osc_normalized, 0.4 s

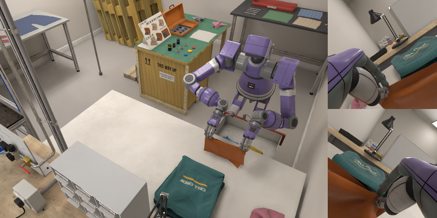R 570 -58 910, 55 1 -84, 84 1 55, 0, tips 16 42 122, 21 57 126, 4 57 125, -12 52 122. L 567 143 929, 54 0 -84, -84 -1 -54, 0, tips 16 -44 121, 21 -57 125, 4 -55 123, -13 -54 122. Base. Camera 1580 289 2067, -62 -42 -67, -55 83 -2

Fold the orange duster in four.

[-0.102, 0.003, 0.170, 0.000, 0.304, -0.007, 1.00, 0.000, 0.000, 0.000, 0.000, 0.000, 0.000, 0.000, 0.000, 0.000, 0.000, 0.000, 0.000, -0.098, 0.004, 0.135, -0.002, 0.295, 0.001, 1.00, 0.000, 0.000, 0.000, 0.000, 0.000, 0.000, 0.000, 0.000, 0.000, 0.000, 0.000, 0.000, 0.000, 0.000, 0.000]
